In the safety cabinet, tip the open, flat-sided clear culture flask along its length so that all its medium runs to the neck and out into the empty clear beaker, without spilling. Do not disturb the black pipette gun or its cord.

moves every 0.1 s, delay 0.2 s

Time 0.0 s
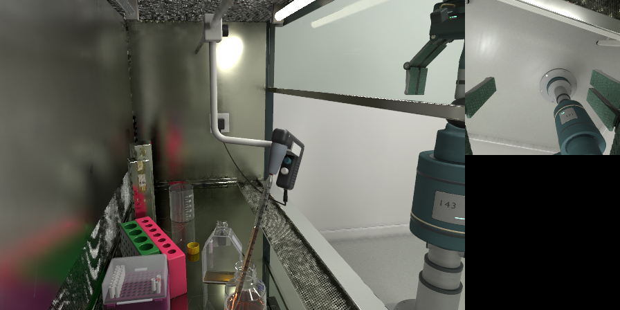C514 R627509438497600501462497592164e729383553

hold
R500502500
R500506500e500507500
R500513500e500514500
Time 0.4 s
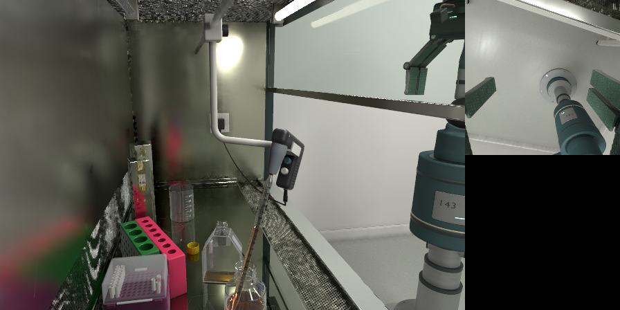C514 R627509438497600501462497592164e729383553

R500519500e500519500
R500523500e499520499
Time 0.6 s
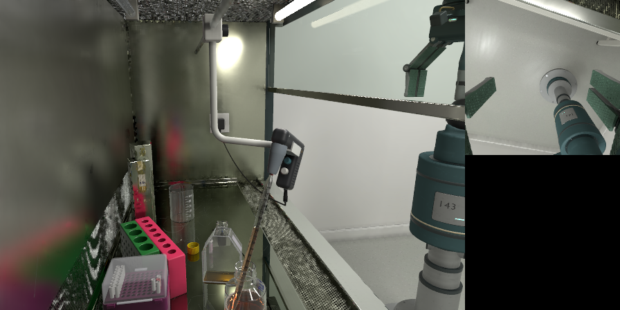C514 R627511438497600501462497592164e729385553

R500526500e499520498
R500523500e499520499
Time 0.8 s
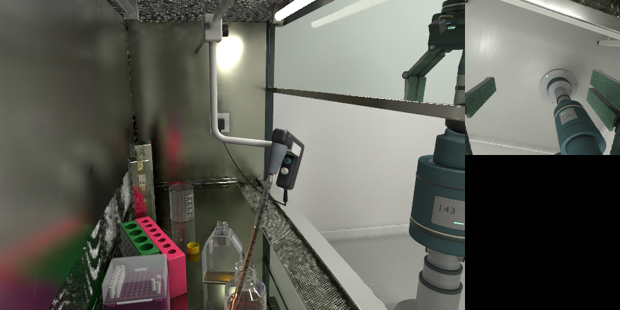C514 R627516438497600501462497592164e729389553

R500519500e500520500
R500519500e500520500
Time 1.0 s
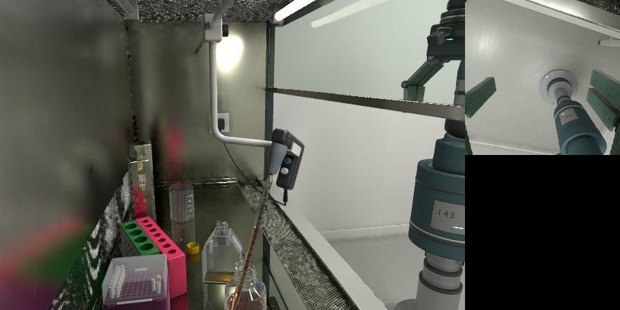C514 R627522438497600501462497592164e729393552

R500520500e500520500
R500519500e500520501
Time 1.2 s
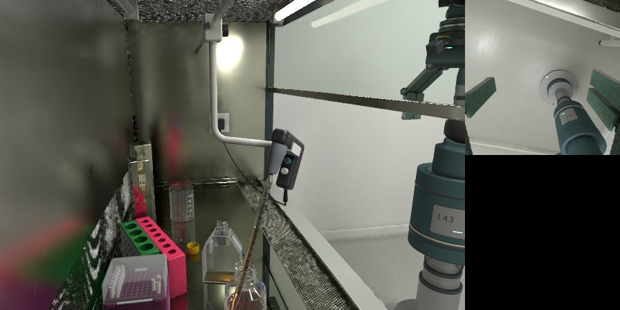C514 R627526438497600501462497592164e729398552

R500518500e500520501
R500520500e500520500
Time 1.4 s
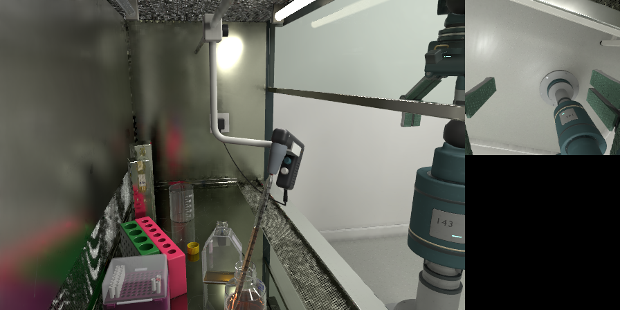C514 R627530438497600501462497592164e729402552

R500520500e500520500
R500519500e500520500
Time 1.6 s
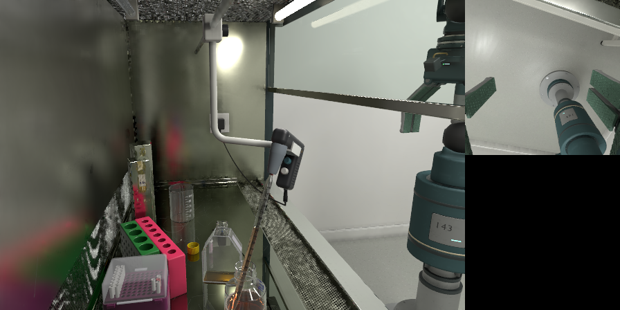C514 R627535438497600501462497592164e729407552

R500519500e500520500
R500520500e500520500
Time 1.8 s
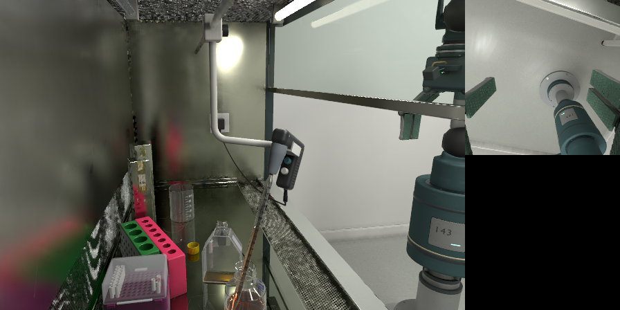C514 R627539438497600501462497592164e729411552

R500518500e501520501
R500513500e502519502
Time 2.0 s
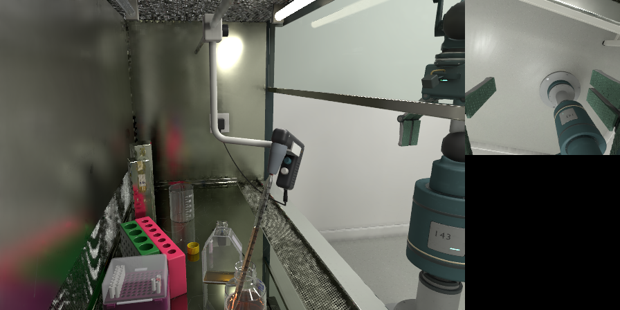C514 R627544438497600501462497592164e729416552

R500506500e501511502
hold
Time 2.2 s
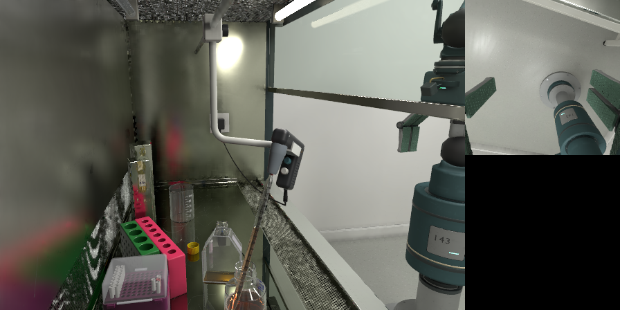C514 R627547438497600501462497592164e729420552

hold
hold
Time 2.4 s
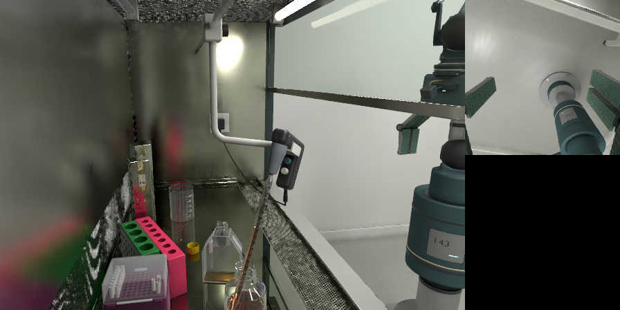C514 R627548438497600501462497592164e729423553

hold
R495504497498501499496
R489507494495502499487
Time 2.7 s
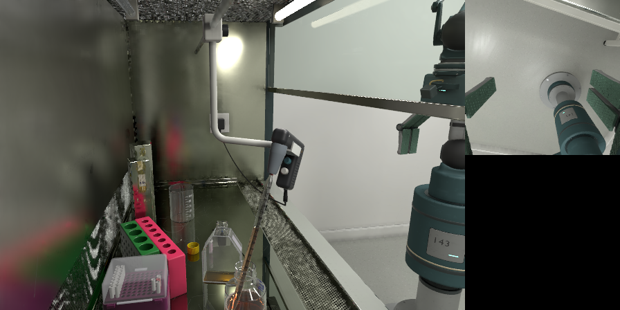C514 R627548438497600501462498592164e729423553

R479512490494503502500
R471516488493504506472
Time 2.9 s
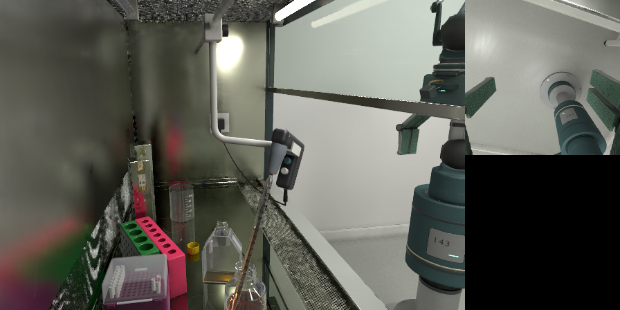C514 R627549438497600500463499593164e729423552

R462520484491506511500
R458522483490508514483
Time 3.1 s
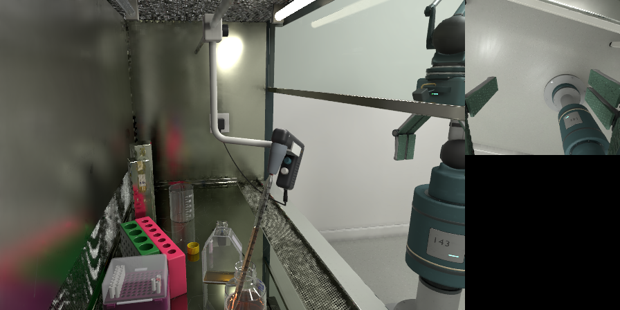C514 R622551436496600496465503593152e727423550

R455523483489508517500
R456522485489508519483
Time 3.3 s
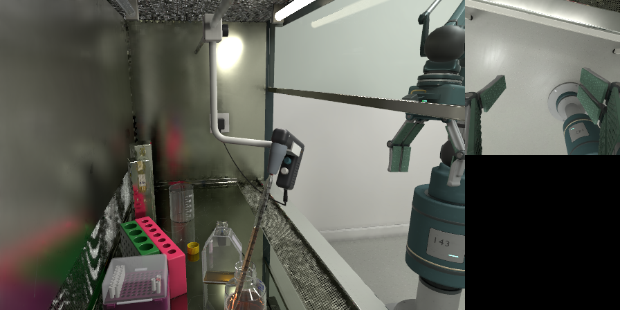C514 R614556432489599490468506595136e725423548

R459520487490508520500
R461519487492508520485
